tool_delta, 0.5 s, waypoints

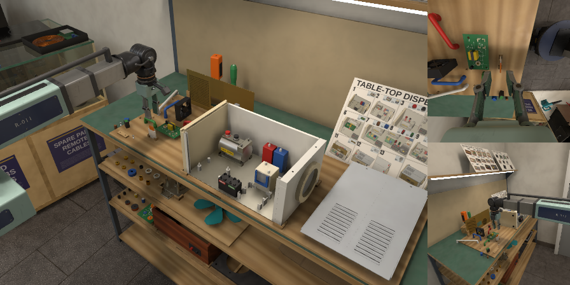R -250 694 1125, 1 100 0, -58 0 -82, 30. Base. Camera 829, -1 60 80, 100 2 0

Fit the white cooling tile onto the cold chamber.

R483504534500500507500 B500500500
